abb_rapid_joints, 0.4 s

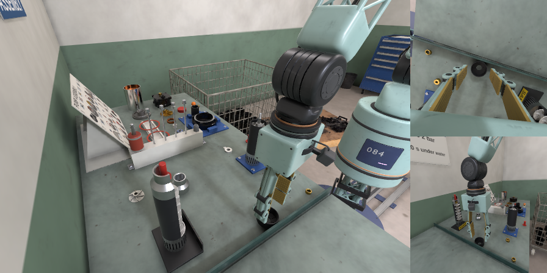R joints 18 41 105 0 33 81, 749 -239 72, 0 0 -100, 99 -17 0, 73. Torso joints 144. Base. Camera 1116 -163 508, -64 -53 -55, -63 78 -1
MoveAbsJ [18.4,41.5,105.4,0.0,33.1,81.4], vmax, fine, tool0;
g_MoveTo 73.3;
Set_torso [144.0];
Set_base [0.0,0.0,0.0];

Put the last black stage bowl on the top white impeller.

MoveAbsJ [18.3,42.6,105.5,0.0,31.9,81.5], vmax, fine, tool0;
Set_base [-0.1,0.1,0.0];
